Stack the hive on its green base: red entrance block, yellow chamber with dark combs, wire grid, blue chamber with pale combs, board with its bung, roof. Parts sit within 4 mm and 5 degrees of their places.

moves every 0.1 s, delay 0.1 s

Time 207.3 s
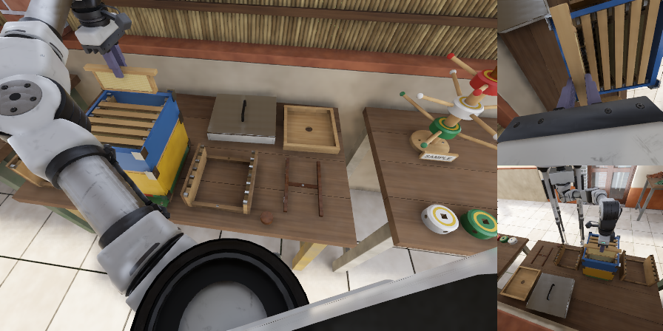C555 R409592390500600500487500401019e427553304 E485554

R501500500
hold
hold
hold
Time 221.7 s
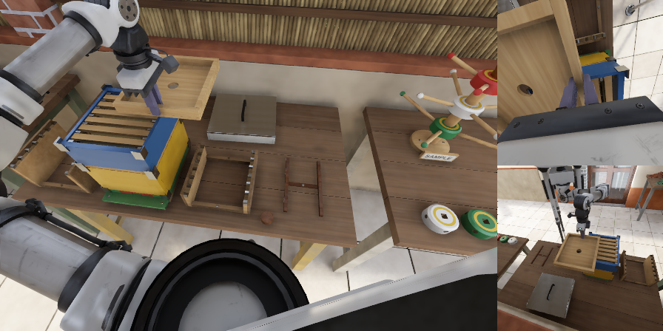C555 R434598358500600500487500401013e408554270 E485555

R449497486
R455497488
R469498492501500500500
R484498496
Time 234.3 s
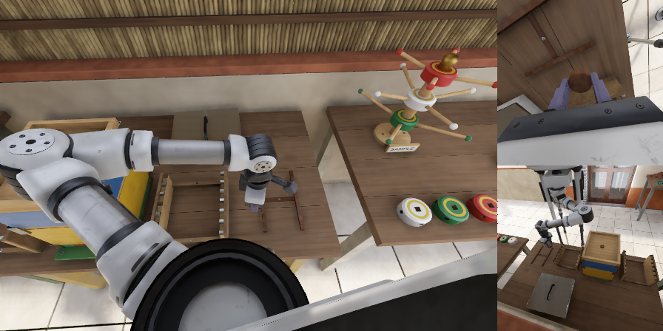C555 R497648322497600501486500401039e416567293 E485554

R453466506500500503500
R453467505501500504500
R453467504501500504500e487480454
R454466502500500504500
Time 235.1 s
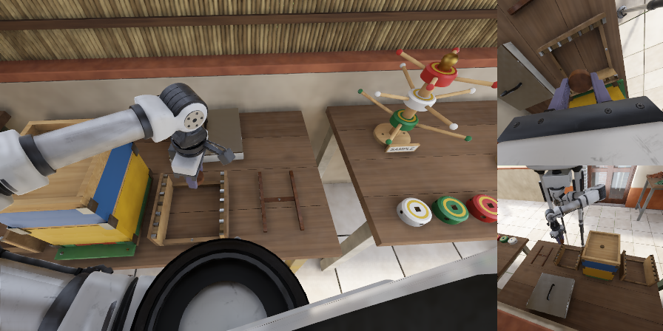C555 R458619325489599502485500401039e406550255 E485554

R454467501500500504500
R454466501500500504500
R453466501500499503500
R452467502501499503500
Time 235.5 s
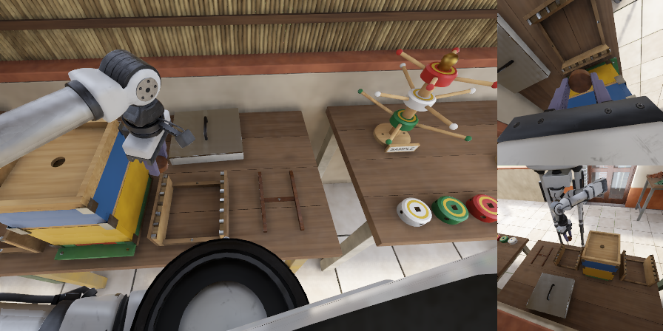C555 R439605325484599502486500401039e407546242 E485554

R451469502501500504500
R450473502500500504500
R447482501500500504500
R444491502501500504500
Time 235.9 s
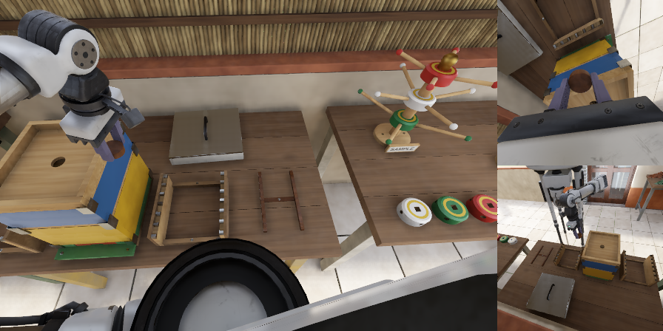C555 R421595326481598503486500401039e408544237 E485554

R442497501501500504500
R442499502501500504500
R443500502501500504500
R446503502500500504500
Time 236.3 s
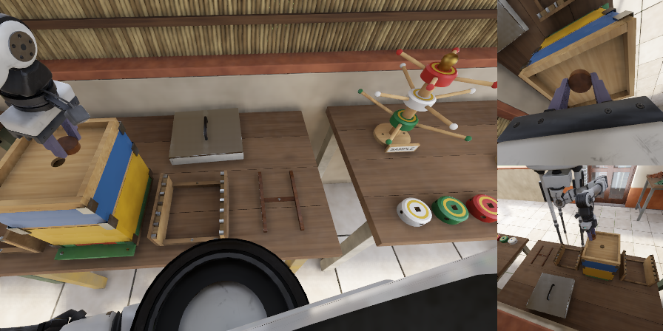C555 R394593326475597504486500401039e408547234 E485554

R461512502500500503500
R478521501501500503500
R491520501501500502500
R497514501
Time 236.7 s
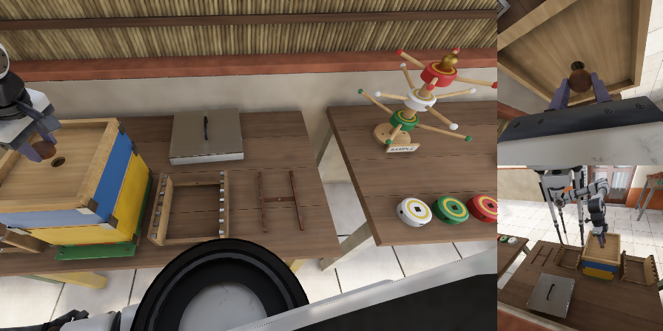C555 R382600326472596504486500401039e407551234 E485554

R500507501
hold
R501500500
hold
hold
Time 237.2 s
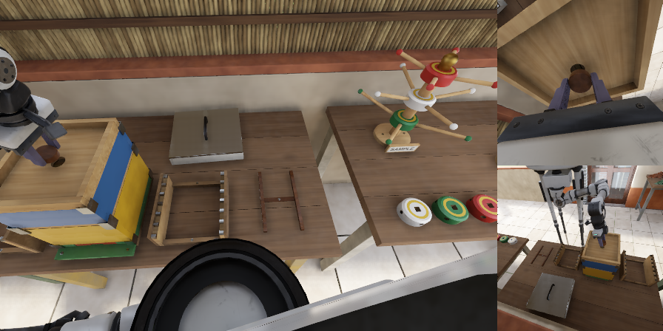C555 R382602327472596504486500401039e406551234 E485554

hold
hold
hold
R500500499
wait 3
R500506501
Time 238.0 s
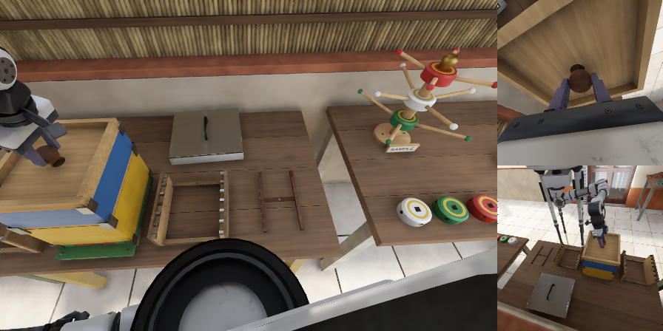C555 R382602326472596504486500401039e406551234 E485554

R500512502
R500513502
R500509501
R502505500
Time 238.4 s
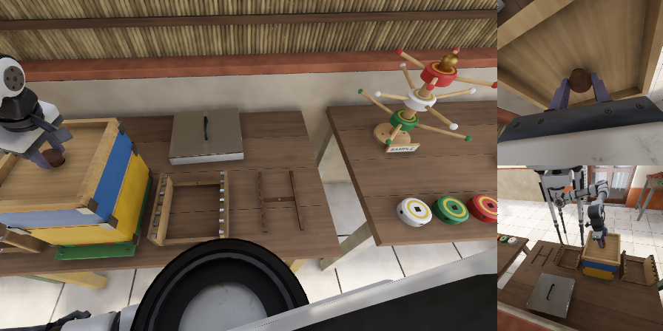C555 R382606327472596504486500401039e406553234 E485554

R504503499500500499500
R503502500499500492500
R500503500498500485500
R498504500497500481500
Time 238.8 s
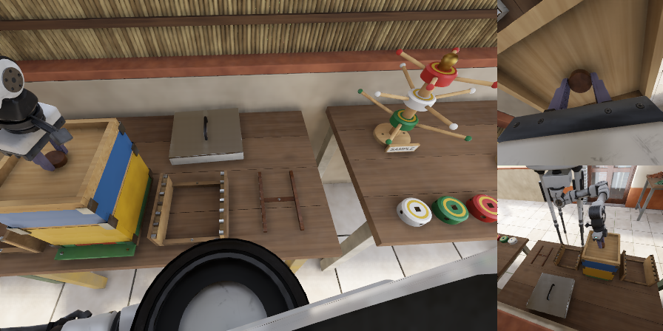C555 R383607327482598503486500401039e405555235 E485554

R497505500497500482500
R498507500498500488500
R498510500499500495500
hold
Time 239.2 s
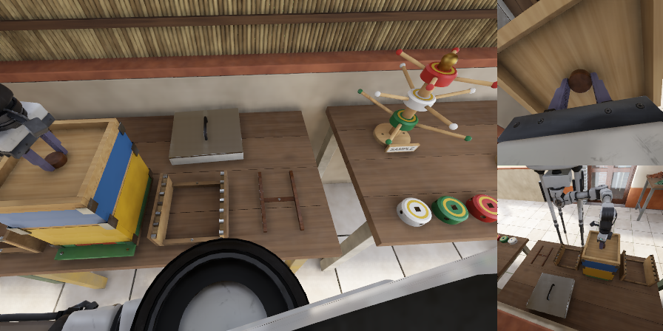C555 R382608327500600501486501401039e404559239 E485555

hold
R498510500
R498512500
R498513500
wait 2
R498509500
R498506500
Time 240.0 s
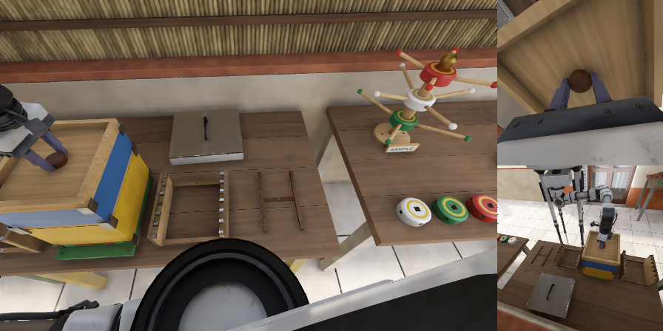C555 R382608328500600501486501401039e403559240 E485554

R498503500
R498500500499499500510
R498499500499499500509
hold
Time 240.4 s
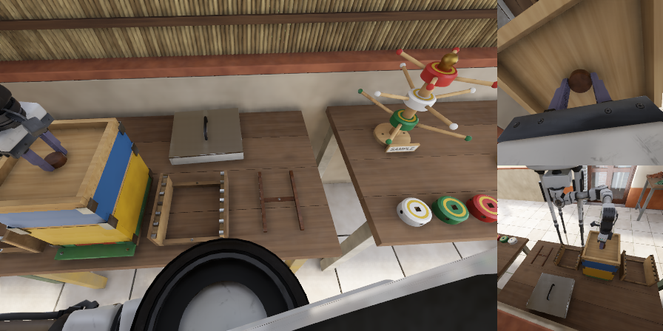C555 R382608327501600500486500401039e404559239 E485554

hold
hold
hold
R500499500
R500493500
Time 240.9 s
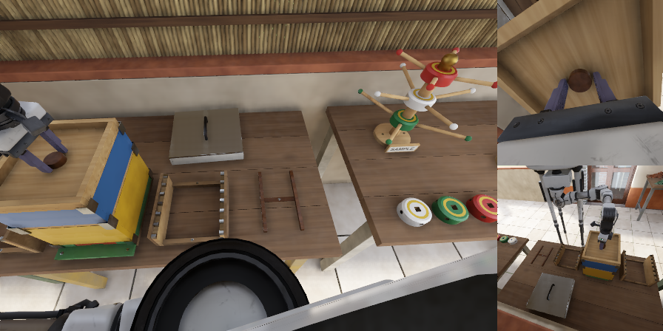C555 R382608327500600500486500401048e404559240 E485554

R501484500
R503471502501499500500
R506464506500496500500
R512473514500491500500
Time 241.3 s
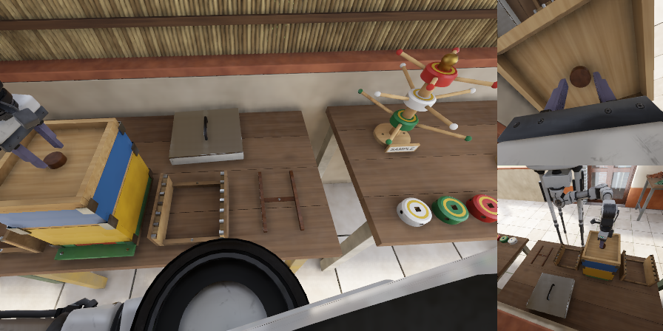C555 R383599328500600500488500401048e405553241 E485555

R520488523500486500500
R525499529500482500500
R527502531500481500487
R527504531500480500500
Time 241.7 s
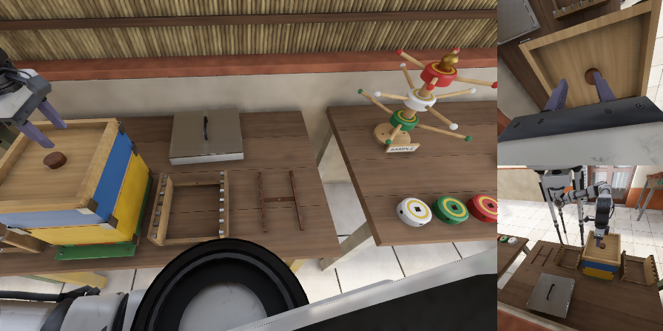C555 R391594337500600500509500400048e406550250 E485554

R526504532500480500500
R526503532500480500500
R527503531500481500500
R528503531501481500500
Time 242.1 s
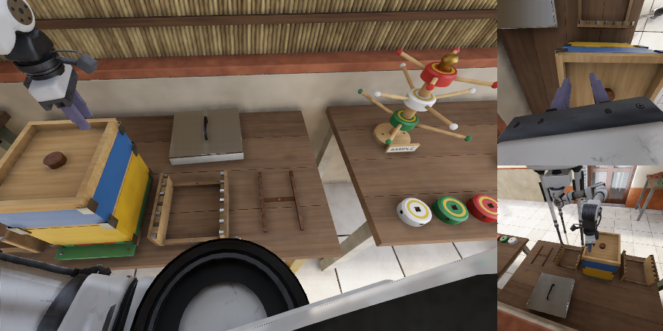C555 R402596351500600500537500407035e408548262 E485554

R527504531501480500500
R527508532500480500500
R527512532500480500500
R527518532501480500500
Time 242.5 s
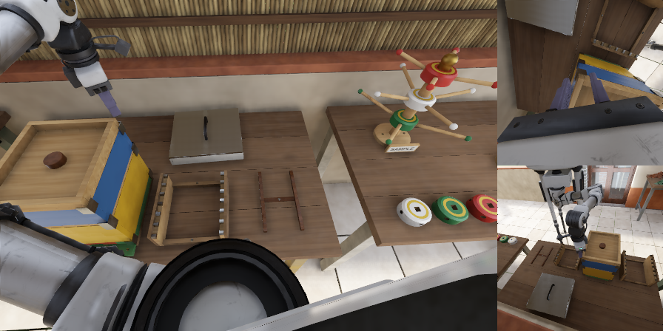C555 R414598364500600499561500421035e412548275 E485554

R527522531501480500500
R527526531500481500500
R527529531500481500500
R527530532501480500500
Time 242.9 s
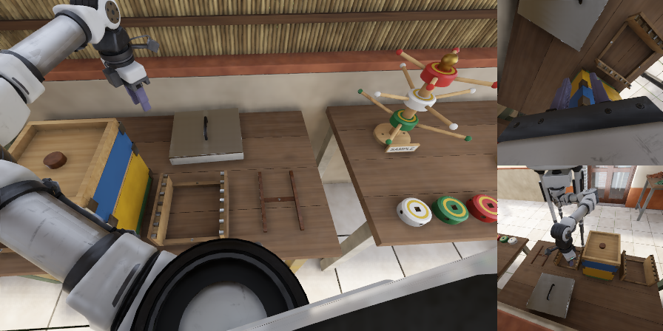C555 R425608377500600499581500441035e416552288 E485554

R527531531501480500500
R527530531500480500500
R527531531500481500500
R527530532501481500500
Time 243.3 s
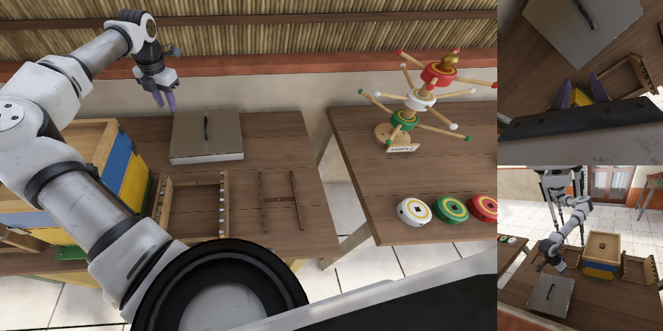C555 R436621390500600499594500467035e424558302 E485554

R526530532501480500500
R527530532501480500500
R527531531500481500500
R523533526500484500500
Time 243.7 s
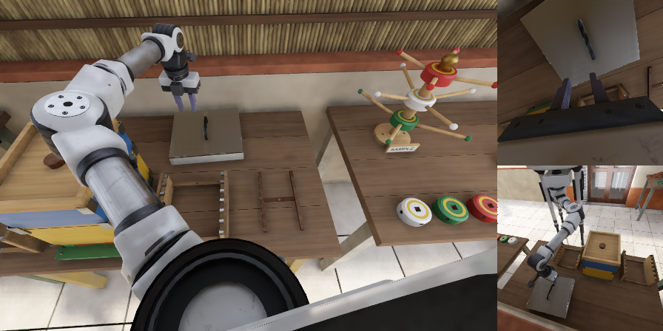C555 R448634403500600500600500495035e435567315 E485554

R517532521501487500500
R509525512501493500500
R504515505
R500506500500500500500
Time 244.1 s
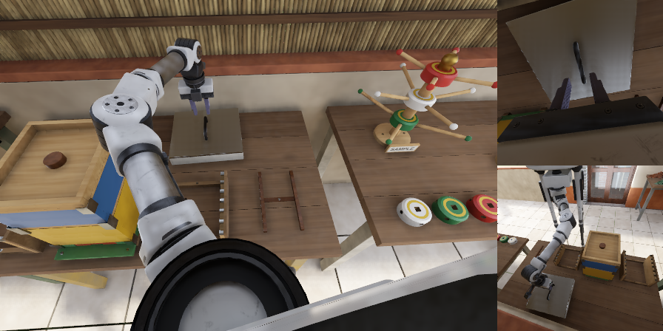C555 R454645410500600500599500510035e442573321 E485554

hold
hold
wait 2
R500508500
R500518501
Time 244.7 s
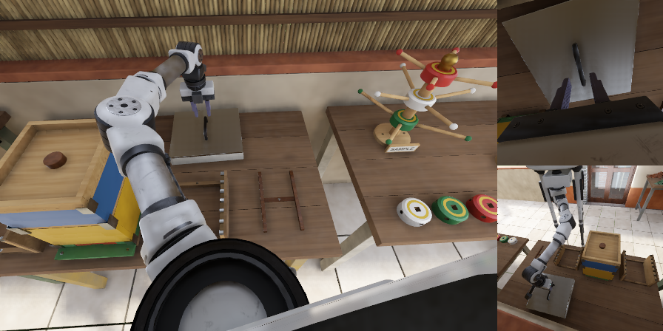C555 R454646410500600500599500510035e442574321 E485554

R500527501500499500500
R500529501
R501529500
R500525500
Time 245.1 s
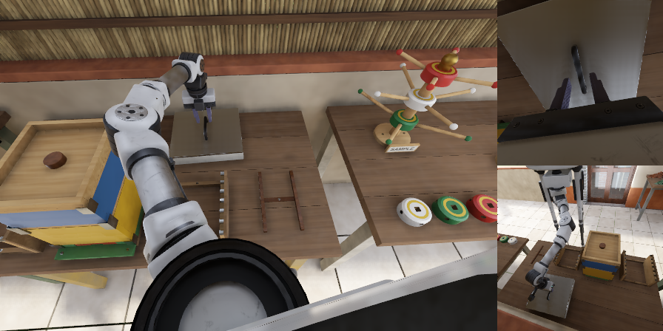C555 R454657410500600500599500511035e444580322 E485554

R500518500
R500510500
R500504500
hold
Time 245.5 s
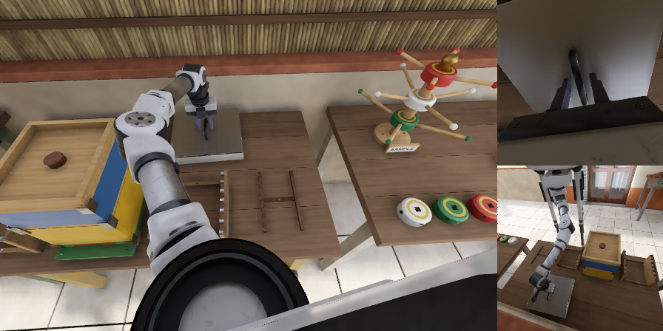C555 R454664410500600500599500511035e445583322 E485554

hold
R500500500500500500464
hold
hold
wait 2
